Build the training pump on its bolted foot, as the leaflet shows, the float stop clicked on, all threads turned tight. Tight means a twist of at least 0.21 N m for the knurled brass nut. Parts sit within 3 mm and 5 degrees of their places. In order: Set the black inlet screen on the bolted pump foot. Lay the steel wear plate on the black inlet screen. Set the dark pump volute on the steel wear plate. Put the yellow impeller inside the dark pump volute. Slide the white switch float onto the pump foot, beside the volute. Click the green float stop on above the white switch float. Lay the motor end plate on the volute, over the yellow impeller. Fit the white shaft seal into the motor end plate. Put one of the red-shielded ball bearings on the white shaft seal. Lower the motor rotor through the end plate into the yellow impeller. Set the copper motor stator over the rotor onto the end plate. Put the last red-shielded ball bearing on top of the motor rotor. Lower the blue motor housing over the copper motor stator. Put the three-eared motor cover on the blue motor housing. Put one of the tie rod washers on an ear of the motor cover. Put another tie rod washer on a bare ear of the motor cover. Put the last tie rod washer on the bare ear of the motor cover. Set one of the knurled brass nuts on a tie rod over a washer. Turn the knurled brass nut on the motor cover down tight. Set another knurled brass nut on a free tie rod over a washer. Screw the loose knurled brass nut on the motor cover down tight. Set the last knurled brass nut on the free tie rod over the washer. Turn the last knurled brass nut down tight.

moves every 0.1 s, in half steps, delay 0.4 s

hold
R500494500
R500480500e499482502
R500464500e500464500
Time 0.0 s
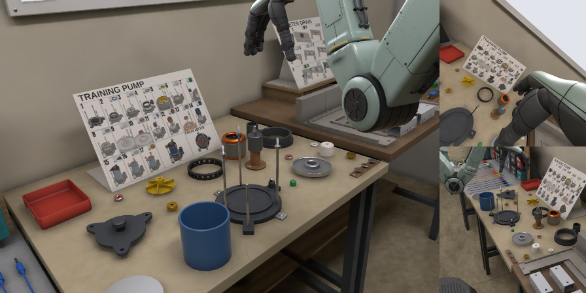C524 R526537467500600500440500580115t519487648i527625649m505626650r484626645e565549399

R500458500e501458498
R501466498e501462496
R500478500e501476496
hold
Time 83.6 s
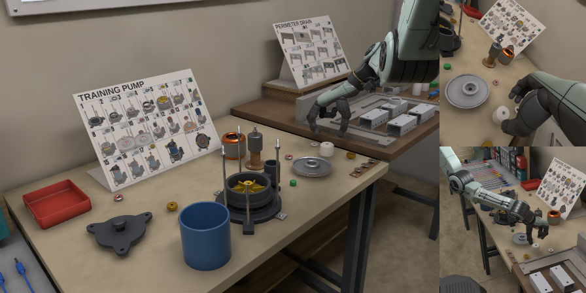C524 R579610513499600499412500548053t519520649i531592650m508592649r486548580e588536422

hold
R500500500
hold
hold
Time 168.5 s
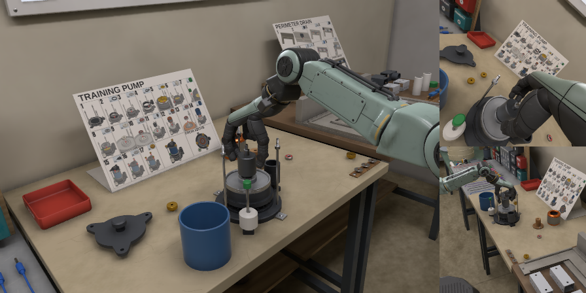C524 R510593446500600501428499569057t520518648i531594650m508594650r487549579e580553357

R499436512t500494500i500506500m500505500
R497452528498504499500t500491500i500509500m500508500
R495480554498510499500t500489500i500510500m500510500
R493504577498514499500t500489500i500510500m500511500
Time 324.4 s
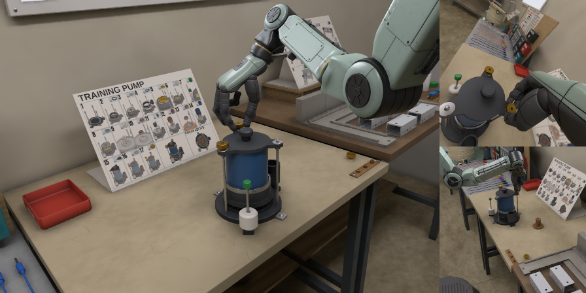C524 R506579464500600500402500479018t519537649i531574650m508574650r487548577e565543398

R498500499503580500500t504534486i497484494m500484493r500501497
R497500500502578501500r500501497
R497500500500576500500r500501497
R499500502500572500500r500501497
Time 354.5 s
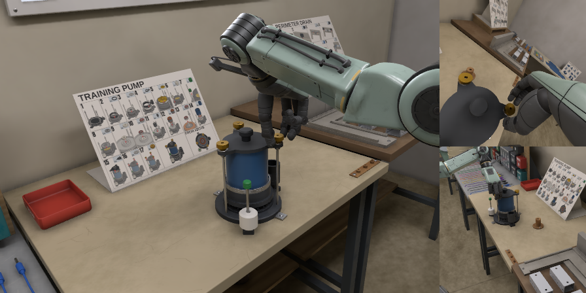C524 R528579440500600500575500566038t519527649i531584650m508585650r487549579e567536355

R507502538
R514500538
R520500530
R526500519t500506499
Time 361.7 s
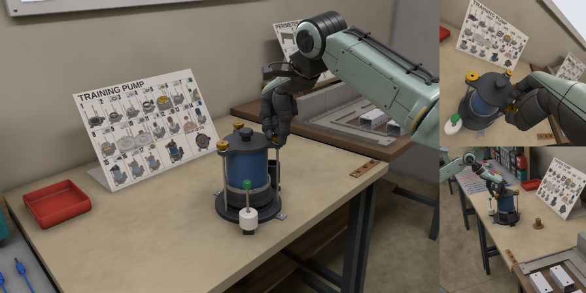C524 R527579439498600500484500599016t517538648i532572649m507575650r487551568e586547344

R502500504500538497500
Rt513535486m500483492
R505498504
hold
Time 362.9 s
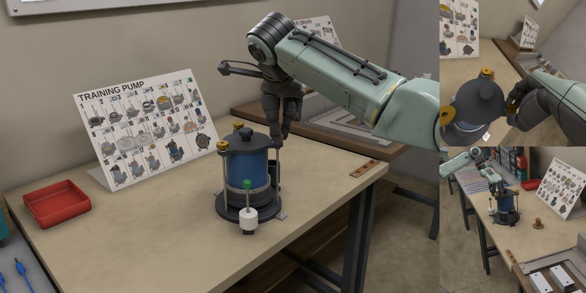C524 R527579440499600501540499592020t512535648i532572649m507576650r487552567e576543348

Rm500501500
Rt500500499i500501500
R500496500i500499500
R498484499t500501500
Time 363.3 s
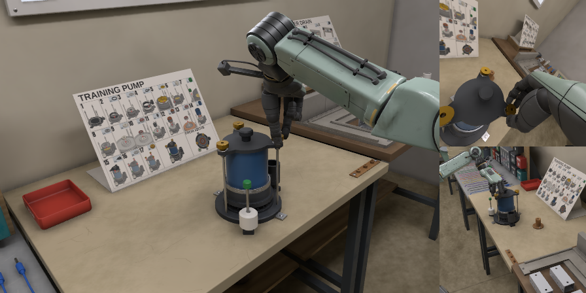C524 R527579440500600501540500592025t513533648i533576649m507579650r487552567e576542348

R501468498500498500500t503497501i500503501m500503500r500498504
R504450498500494500500t504494501i499508501m500507500r500497507
R510440497500488500500t505491501i499511501m500510500r500497508
R519450492500478500500t503490500i499512500m501511500r500499507
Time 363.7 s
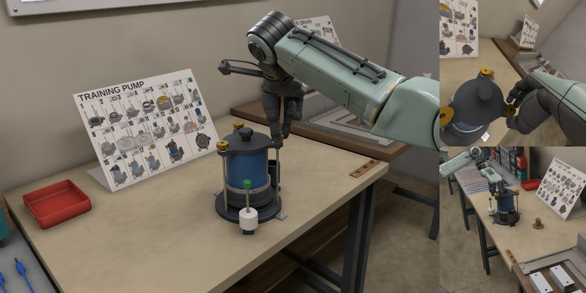C524 R527578440500600501540500592025t513533648i533576649m507578650r487552567e576542349

R526462489498470499500t502489500i499511500m501511500r500500505
R531460488498468499500i499508500r500500504
R532456487500468500500t501496500m500503500
R532456487500468500500
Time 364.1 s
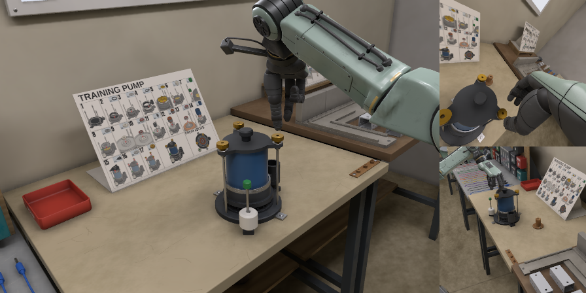C524 R529567439499600501531499595045t518524649i532588650m508589650r487548576e577543349

R532456487500468500500
R531462488500470500500
R527468490498474499500
R518480493497482500500
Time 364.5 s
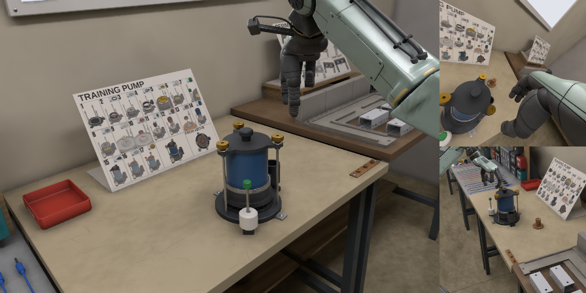C524 R536557436500600501506499600060t519517649i531596650m508596650r487548580e583545346

R508490496499492502500
R504496498500496500500
R503496500
hold
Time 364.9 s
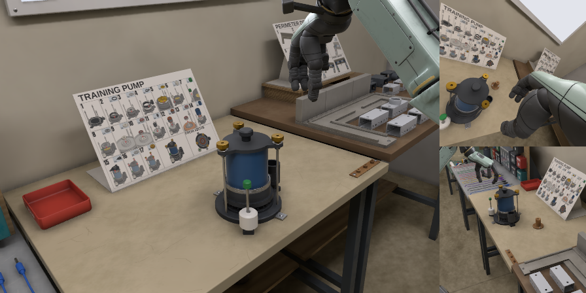C524 R542550434499600500487499599060t519517649i531596650m508596650r487548580e587546347

hold
hold
R501500498
hold
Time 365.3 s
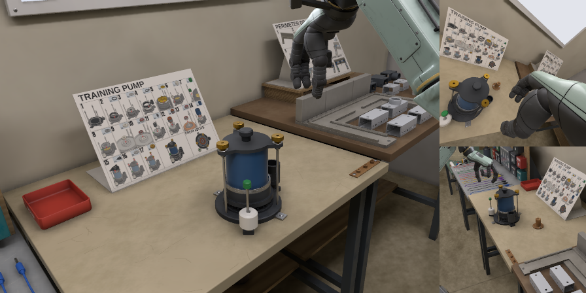C524 R543549434499600500485499599060t519517649i531596650m508596650r487548580e587546347

R500500500
hold
hold
hold
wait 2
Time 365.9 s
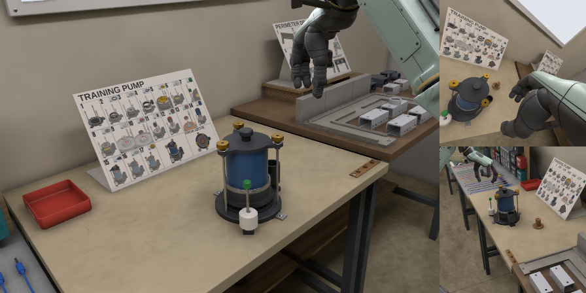C524 R543549434499600500485499599060t519517649i531596650m508596650r487548580e587546347

hold
hold
hold
hold
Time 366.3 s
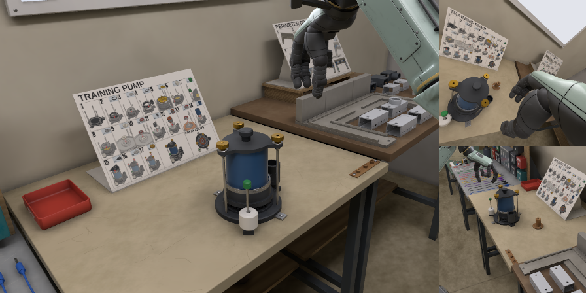C524 R543549434499600500485499599060t519517649i531596650m508596650r487548580e587546347

hold
hold
hold
hold
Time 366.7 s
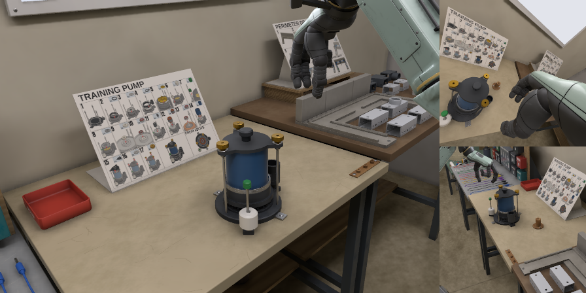C524 R543549434499600500485499599060t519517649i531596650m508596650r487548580e587546347

done
